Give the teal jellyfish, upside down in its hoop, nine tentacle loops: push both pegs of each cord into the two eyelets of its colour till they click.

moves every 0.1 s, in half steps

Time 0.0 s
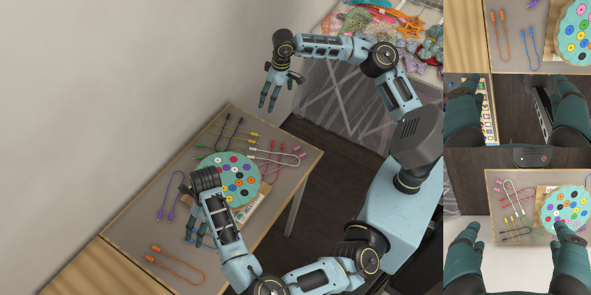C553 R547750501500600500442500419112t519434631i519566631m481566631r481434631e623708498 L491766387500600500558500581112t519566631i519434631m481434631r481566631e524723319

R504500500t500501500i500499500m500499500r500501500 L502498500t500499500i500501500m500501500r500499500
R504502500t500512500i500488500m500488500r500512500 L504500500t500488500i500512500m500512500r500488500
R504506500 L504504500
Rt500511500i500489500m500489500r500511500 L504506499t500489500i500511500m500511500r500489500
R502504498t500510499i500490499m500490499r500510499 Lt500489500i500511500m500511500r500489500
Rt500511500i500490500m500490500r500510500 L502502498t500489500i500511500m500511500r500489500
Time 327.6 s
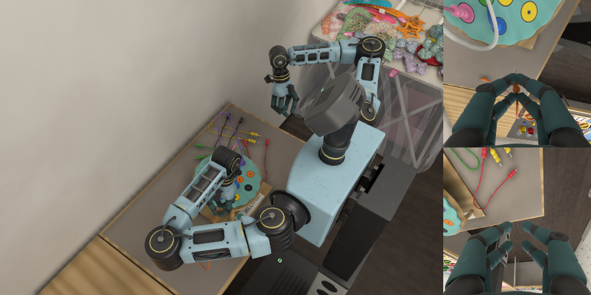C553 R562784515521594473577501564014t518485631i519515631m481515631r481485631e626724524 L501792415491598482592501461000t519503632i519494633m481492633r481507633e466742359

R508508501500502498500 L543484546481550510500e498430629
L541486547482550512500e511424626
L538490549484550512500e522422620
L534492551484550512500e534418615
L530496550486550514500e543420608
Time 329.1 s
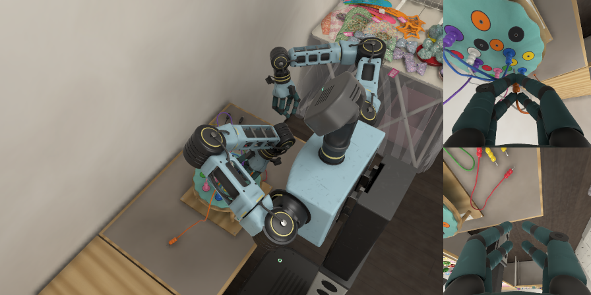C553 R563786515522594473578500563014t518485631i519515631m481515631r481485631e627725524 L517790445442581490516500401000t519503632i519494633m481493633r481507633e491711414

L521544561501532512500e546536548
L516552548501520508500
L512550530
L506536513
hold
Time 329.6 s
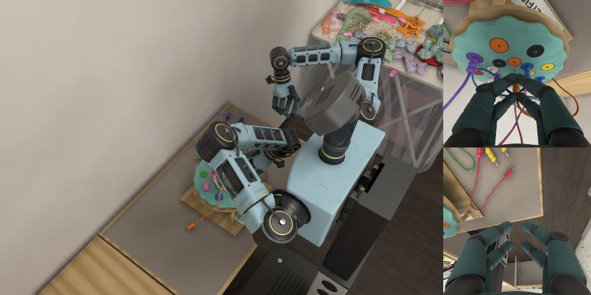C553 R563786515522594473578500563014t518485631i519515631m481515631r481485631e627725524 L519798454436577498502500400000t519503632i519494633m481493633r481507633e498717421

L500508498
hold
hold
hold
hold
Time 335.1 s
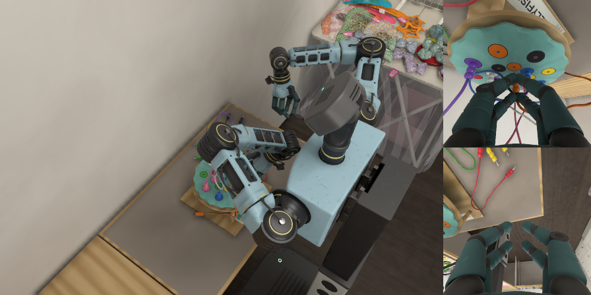C553 R563786515522594473578500563014t518485631i519515631m481515631r481485631e626725524 L520801454436577499502500400000t519503632i519494633m481492633r481507633e498718422

L499514496
L502512496
L502508496500500498500
hold
hold
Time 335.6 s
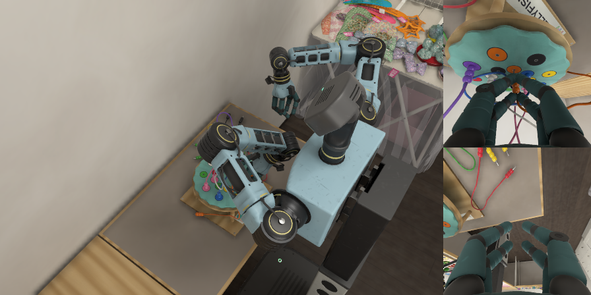C553 R563786515522594473578500563014t518485631i519515631m481515631r481485631e626725524 L519803454436577499502500400000t519503632i519494633m481492633r481507633e498719422

hold
hold
hold
hold
hold
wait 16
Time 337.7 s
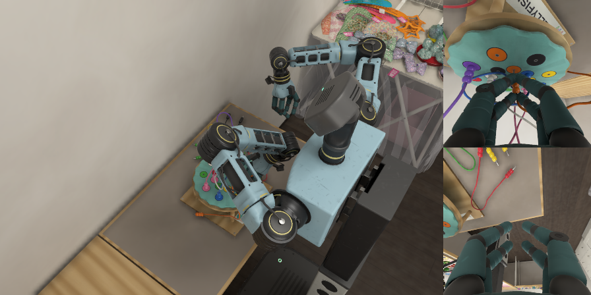C553 R563786515522594473578500563014t518485631i519515631m481515631r481485631e626725524 L519803454436577499502500400000t519503632i519494633m481492633r481506633e498719422

hold
hold
hold
hold
hold
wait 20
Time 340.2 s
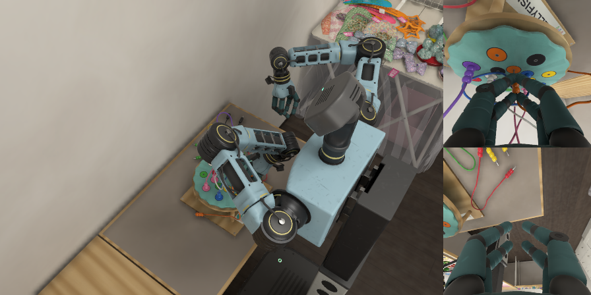C553 R563786515522594473578500563014t518485631i519515631m481515631r481485631e626725524 L519803454437577499502500400000t519503632i519494633m481492633r481506632e498719422

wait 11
Lr500467477
hold
hold
hold
hold
hold
hold
hold
L502502498
hold
hold
hold
hold
hold
hold
hold
hold
hold
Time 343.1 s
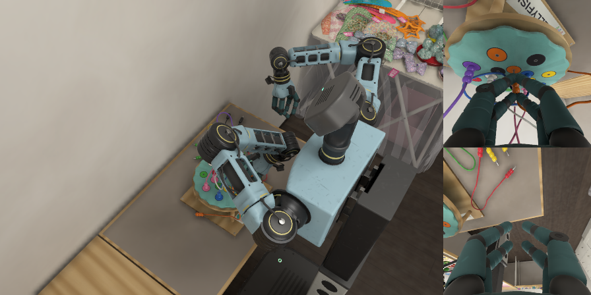C553 R563786515522594473578500563014t518485631i519515631m481515631r481485631e626725524 L520803454437577499502500400000t519503632i519494633m481492633r481506632e498719422

hold
hold
hold
hold
hold
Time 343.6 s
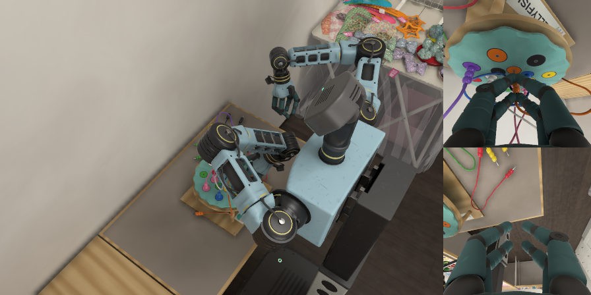C553 R563786515522594473578500563014t518485631i519515631m481515631r481485631e626725524 L520803454437577499502500400000t519503632i519494633m481492633r481505632e498720422

hold
hold
hold
hold
hold
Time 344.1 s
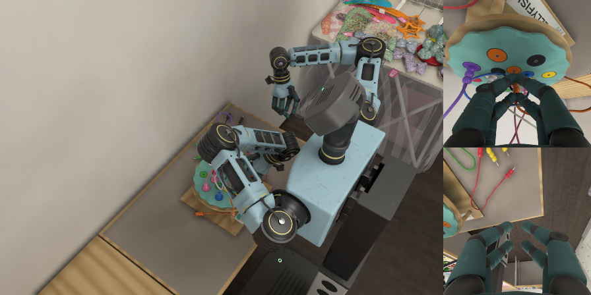C553 R563786515522594473578500563014t518485631i519515631m481515631r481485631e626725524 L520803454437577499502500400000t519503632i519494633m481492633r481505632e498720422

hold
hold
hold
hold
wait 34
L506500501500500486500t500480489i500530481m500529482r500473483
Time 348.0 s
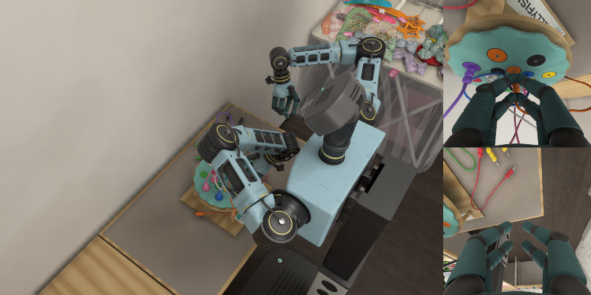C553 R563786515522594473578500563014t518485631i519515631m481515631r481485631e626725524 L520803454437577499502500400000t519503632i519494633m481492633r481505632e498720422

L512498503501500474500t500483491i500526485m500525486r500477487
L518496504500500464500t500486492i500523487m500522488r500480489
L518496504501500460500t500487493i500521489m500520490r500483491
L514498502501500458500t500488494i500519490m500518491r500484492
L508500501501502458500t500489495i500518491m500517492r500486493
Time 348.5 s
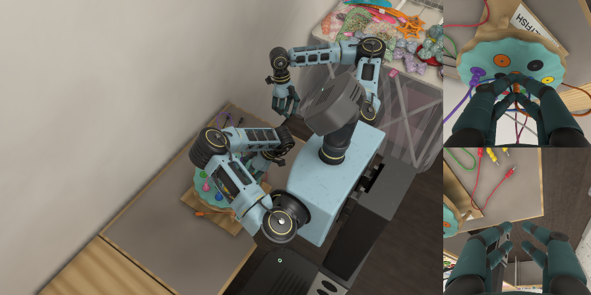C553 R563786515522594473578500563014t518485631i519515631m481515631r481485631e626725524 L523802455453589499502500400000t519503632i519493633m481491633r481505632e491720417

L502500498502502468500i500517492m500516492r500487494
L500500498t500490495i500516492m500515493
Lr500488494
Li500515493r500488495
Lt500490496m500514494r500489495
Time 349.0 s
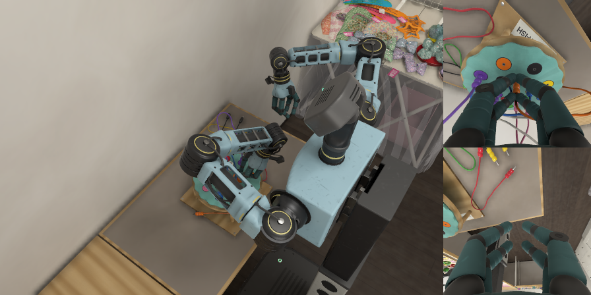C553 R563786515522594473578500563014t518485631i519515631m481515631r481485631e626725524 L523802455466594500501500400000t519504632i519493633m481491633r481505632e486720413

Lt500491496
Li500515493
hold
hold
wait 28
L500512498t500489494i500517491m500517492r500486493
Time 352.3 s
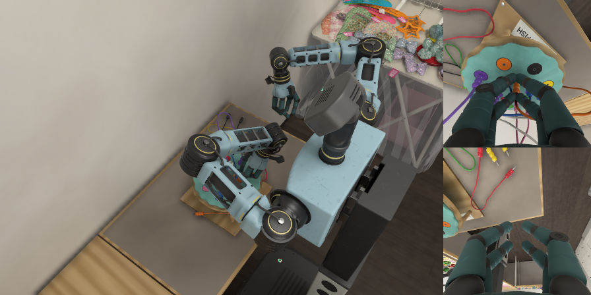C553 R563786515522594473578500563014t518485631i519515631m481515631r481485631e626725524 L523802455466594500501500400000t519504633i519493633m481491633r481505632e486720413

L500520498t500483490i500527484m500526485r500477487
L502530498t500476485i500536475m500535476r500468478
L504536497
L504534497
Lt500480488i500532479m500531481r500472482
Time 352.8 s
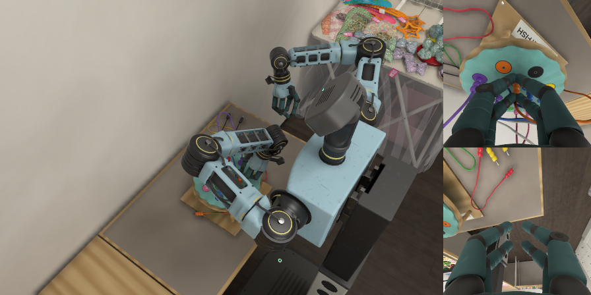C553 R563785515522594473578500563014t518485631i519515631m481515631r481485631e626725524 L524804455465594500501501400000t519503632i519493633m481492632r481504631e487722414

L500516498499500496500t500484491i500527484m500526486r500478487
L496504498t500488494i500521489m500520491r500484492
L496502498t500492496i500515493m500513494r500490496
Li500514493
Lt500491496i500515493m500514494r500489496
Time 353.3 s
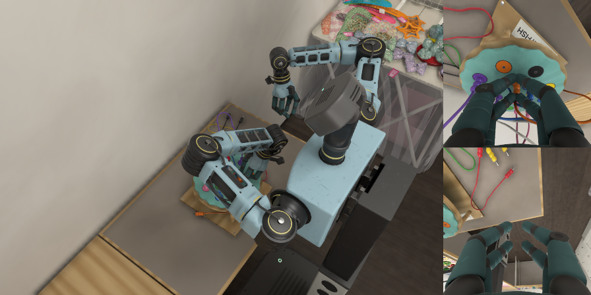C553 R563786515522594473578500563014t518485631i519515631m481515631r481485631e626725524 L523804455465594500502500400000t519503632i519493633m481491632r481505631e487721414

Lt500490495i500517492m500516493r500488495
Lt500489495i500518491m500517492r500486494
Lt500488494i500519490m500519491r500485493
Lt500487494i500521490m500520491r500484493
Li500522489m500521490r500483492
Lt500486493i500523488m500522489r500482491
Lt500485492i500524487m500524488r500481490
Lt500484492i500525486m500525487r500480489
Lt500484491i500527485m500526486r500478488
Lt500483491i500528484m500527485r500477487
Lt500482490i500529483m500528484r500476486
Li500530482m500529483r500475485
Lt500481489i500531481m500530482r500474484
Lt500480488i500532479m500531481r500473483
Li500533479m500532480r500472482
Lt500479487i500534477m500533479r500471481
Lt500478487i500535476m500534478r500470480
Lt500478486i500536475m500535477r500469479
hold
Lt500481489i500531480m500530482r500474484
Lt500485492i500526486m500524487r500480489
Lt500489495i500520490m500518491r500486493
Li500521489m500520490r500484492
Lt500487494i500522489m500521490r500483492
Lt500486493i500524488m500523489r500482491
Lt500485492i500525486m500524488r500481489
Lt500485492i500526486m500525487r500479489
Lt500484491i500527484m500526486r500478487
Lt500483490i500528483m500527485r500477486
Lt500482490i500529482m500528484r500476486
Lt500482490i500531481m500529483r500475485
Lt500481489i500532480m500530482r500474484
Li500533479m500531481r500473483
Lt500480488i500534478m500532480r500472482
Li500533479m500532481r500473483
L500502496t500490493i500522487m500521488r500483490
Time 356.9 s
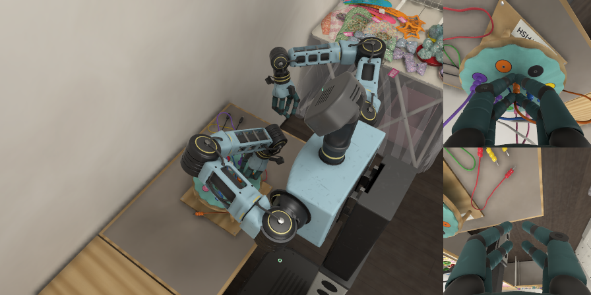C553 R563786515522594473578500563014t518485631i519515631m481515631r481485631e626725524 L523804455465594500502500400000t519502631i519492633m481491632r481504631e486721414

L500500496t500504498i500504495m500504496r500501497
L500498496t500512500i500493498m500494499r500510500
L504496497500500496500t500511500m500493498r500512500
L512486497501500494500m500492500r500512502
L524474499501500490500i500496500m500495500r500506501
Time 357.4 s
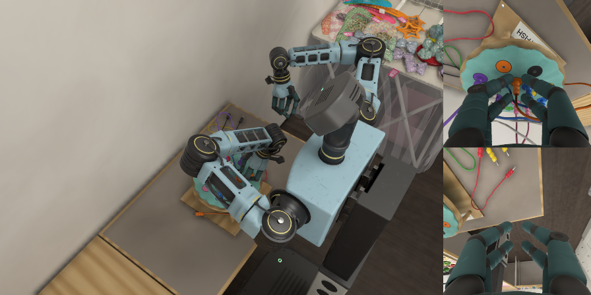C553 R563786515522594473578500563014t518485631i519515631m481515631r481485631e626725524 L524803455467594500502500400012t519514631i519486631m481485631r481515631e486721413

L536454498500500486500m500499500r500502500
L549436498500500484500m500501500r500499500
L557420499500500480500
L561414497500500480500
L561414497501500478500
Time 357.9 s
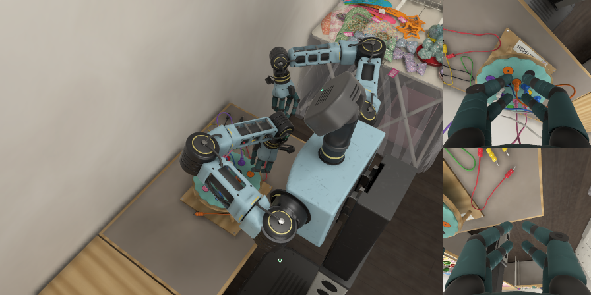C553 R563786515522594473578500563014t518485631i519515631m481515631r481485631e626725524 L533792456477597500502500400013t519515631i519485631m481485631r481515631e486718412

L555424497500500480500
L537448496
hold
hold
L502496498
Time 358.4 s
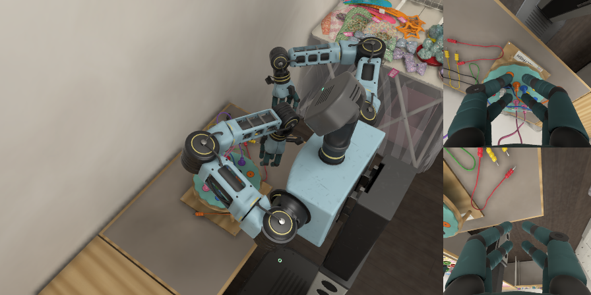C553 R563786515522594473578500563014t518485631i519515631m481515631r481485631e626725524 L540782455486599500502500400013t519515631i519485631m481485631r481515631e486716412

hold
hold
L500474498500496500500
L498450498500488500500
L494436499500474498500
L492436501500462496500
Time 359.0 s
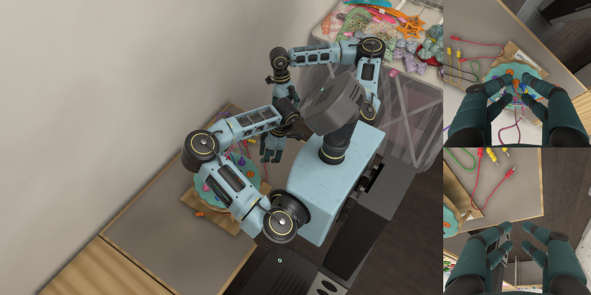C553 R563786515522594473578500563014t518485631i519515631m481515631r481485631e626725524 L540778456486599499505500400013t519515631i519485631m481485631r481515631e486714411

L488444501500454496500
L484452500500450496500
L478460497500446498500
L472466495500446498500
L467470494502446498500
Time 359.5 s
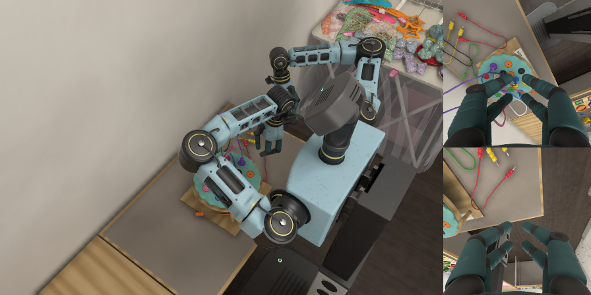C553 R563786515522594473578500563014t518485631i519515631m481515631r481485631e626725524 L537767456489599495539500408013t519515631i519485631m481485631r481515631e485710408

L463476491502446496500
L459482489502446496500
L457486489502446498500
L455490486502446498500
L455494486502446498500
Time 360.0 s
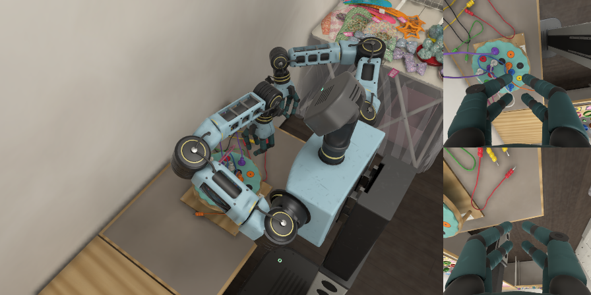C553 R563786515522594473578500563014t518485631i519515631m481515631r481485631e626725524 L530764455493600494566500425013t519515631i519485631m481485631r481515631e481709402

L455498486502446498500
L453502486502446498500
L454504484502446498500
L454506484504446499500
L454508482504446500500e481498459
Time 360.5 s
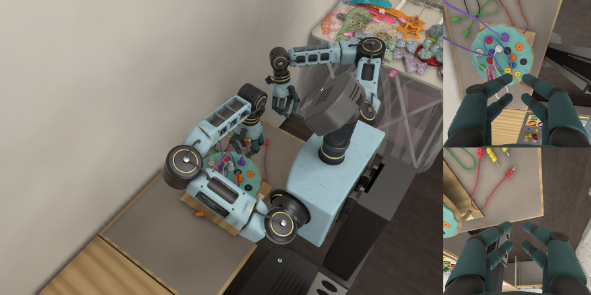C553 R563786515522594473578500563014t518485631i519515631m481515631r481485631e627725524 L520764453498600493590499457013t519515631i519485631m481485631r481515631e476709394

L454508482504446500500e483496460
L452508482502446500500
L452508482504448500500
L452510482504446500500
L454510480504446500500
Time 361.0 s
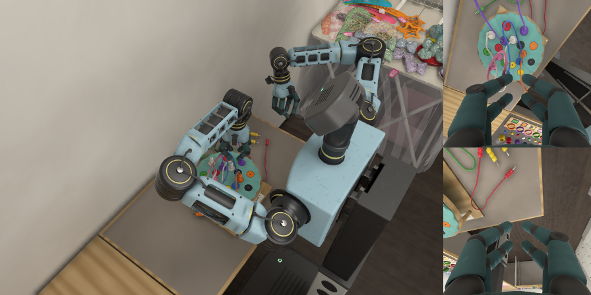C553 R563786515522594473578500563014t518485631i519515631m481515631r481485631e627725524 L511766450500600495600500492013t519515631i519486631m481485631r481515631e472709386

L454510480504446500500i500499500
L454510478504446500500
L454510478504446500500
L456508478502450500500
L468506484502462502500
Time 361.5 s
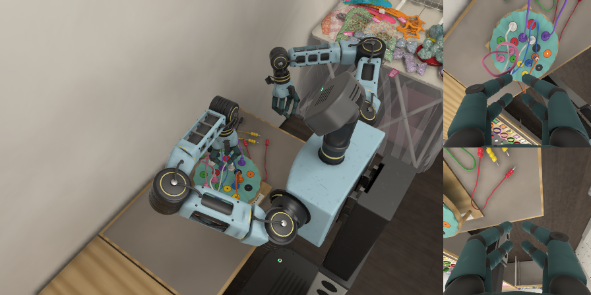C553 R563786515522594473578500563014t518485631i519515631m481515631r481485631e627725524 L502767447501600498596500528014t519515631i519485631m481485631r481515631e470710378

hold
hold
L499500496
L500500496500500500500
hold
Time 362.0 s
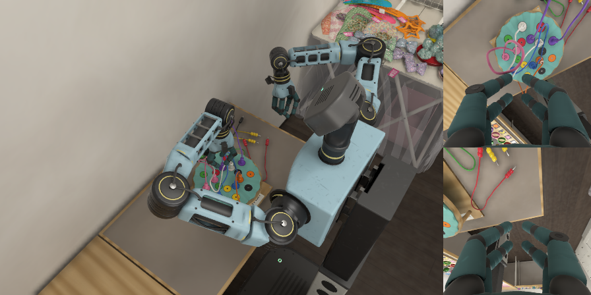C553 R563786515522594473578500563014t518485631i519515631m481515631r481485631e627725524 L499768446500600498593500537014t519515631i519485631m481485631r481515631e469710376

L499500496500498500500
L487502490502484500500i500499500
L474506485502468500500e497498475
L462508479504456500500e496498463
L457512477504450502500
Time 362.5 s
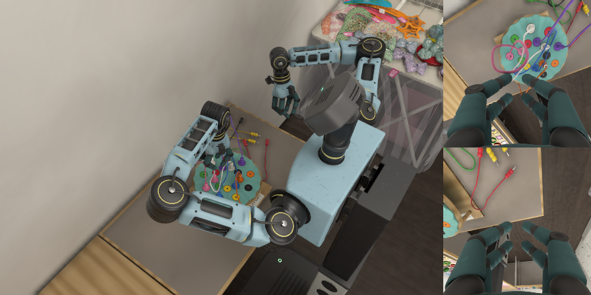C553 R563786515522594473578500563014t518485631i519515631m481515631r481485631e627725524 L496769444500600499588500548014t519515631i519484631m481485631r481515631e469710373

L457512475504448502500
L459516475502446502500
L461516477502446502500i500501500
L461518477501446504500
L463520475501446504500
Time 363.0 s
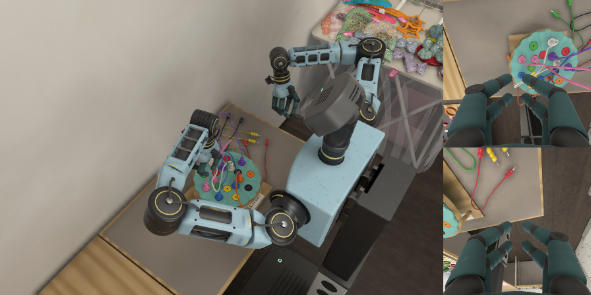C553 R563786515522594473578500563014t518485631i519515631m481515631r481485631e627725524 L487772440499600501562500578014t519515631i519485631m481485631r481515631e468711366

L463522475501446504500
L467526476501446504500
L469528476501446504500
L470530478501446504500
L474532479501446504500e500504484
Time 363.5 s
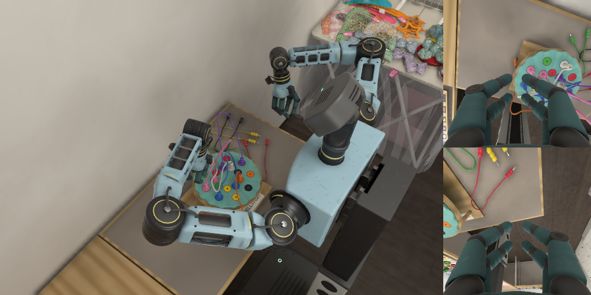C553 R563786515522594473578500563014t518485631i519515631m481515631r481485631e627725524 L480777436496600501530500595014t519515631i519485631m481485631r481515631e467714361

L476532479501446504500
L480534479501446504500
L482536482500446504500
L486536482500446504500
L488538484500446504500
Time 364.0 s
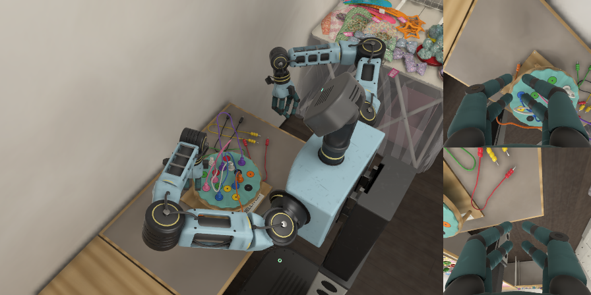C553 R563785515522594473578500563014t518485631i519515631m481515631r481485631e627725524 L477784433494600500498500600014t519515631i519485631m481485631r481515631e467715359

L492540485500446504500
L494540485499446506500
L498540486499446506500
L499540488500448504500
L501542488498448504500
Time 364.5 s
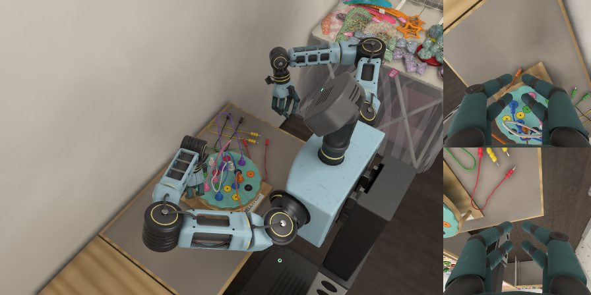C553 R563786515522594473578500563014t518485631i519515631m481515631r481485631e627725524 L475792430491600496459500591014t519515631i519485631m481485631r481515631e467718359

L503544490498446504500e496508516
L505546491498448504500
L505552493500454504500
L505554495500464502500
L503542494500478502500
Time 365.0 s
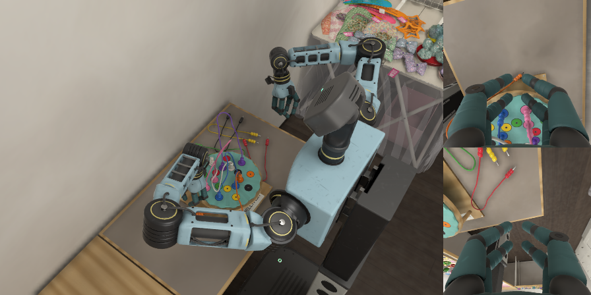C553 R563786515522594473578500563014t518485631i519515631m481515631r481485631e627725524 L476802429492599492433500575014t519515631i519485631m481485631r481515631e466720362

L502524496500488500500
hold
L502504496500498500500
hold
hold
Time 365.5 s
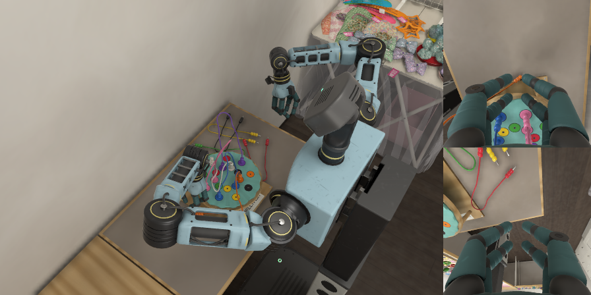C553 R563786515522594473578500563014t518485631i519515631m481515631r481485631e627725524 L476804429492599491431500572014t519515631i519485631m481485631r481515631e466722363

L502492486506502499500
L503488476512506499500
L504504464521508496500
L509530461525512495500
L512556471529512494500
